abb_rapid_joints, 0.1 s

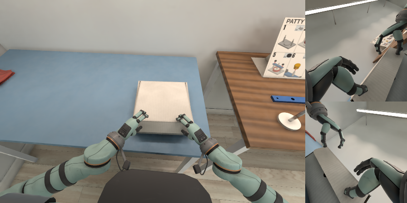R joints -5 40 -38 128 -30 -16 62, 355 -86 116, 59 45 -67, 53 40 75, 48, tips 13 9 104, 18 70 105, 3 69 106. L joints 0 42 -47 135 -31 -36 73, 345 70 140, 62 -39 -68, -58 36 -73, 42, tips 13 -12 104, 18 -67 105, 3 -67 105. Torso joints 299. Base. Head 5 50. Camera 102 7 618, 59 6 -81, 9 -100 -1
T_ROB_R: MoveAbsJ [-5.3,40.4,-38.3,127.6,-29.7,-15.9,61.9], vmax, fine, tool0;
T_ROB_R: g_MoveTo 47.7;
T_ROB_R: Set_thumb [12.9,9.1,104.4];
T_ROB_R: Set_index [17.5,69.6,105.3];
T_ROB_R: Set_middle [3.5,69.3,105.6];
T_ROB_L: MoveAbsJ [-0.5,41.8,-47.0,134.6,-31.1,-36.1,73.0], vmax, fine, tool0;
T_ROB_L: g_MoveTo 42.4;
T_ROB_L: Set_thumb [12.9,-11.7,104.5];
T_ROB_L: Set_index [17.8,-66.8,105.3];
T_ROB_L: Set_middle [3.3,-66.7,105.3];
Set_torso [298.8];
Set_base [0.0,0.0,0.0];
Set_head [5.0,50.0];

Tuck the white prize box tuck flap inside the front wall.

T_ROB_R: MoveAbsJ [-3.0,42.5,-40.4,128.6,-25.9,-20.3,62.6], vmax, fine, tool0;
T_ROB_R: g_MoveTo 50.5;
T_ROB_R: Set_thumb [12.9,8.3,104.5];
T_ROB_R: Set_index [17.6,69.8,105.2];
T_ROB_R: Set_middle [3.5,70.9,105.6];
T_ROB_L: MoveAbsJ [4.9,44.7,-48.4,140.7,-14.8,-48.8,69.2], vmax, fine, tool0;
T_ROB_L: g_MoveTo 29.5;
T_ROB_L: Set_thumb [12.8,-15.7,104.5];
T_ROB_L: Set_index [17.8,-62.7,105.3];
T_ROB_L: Set_middle [3.3,-62.7,105.3];
Set_head [5.1,49.9];
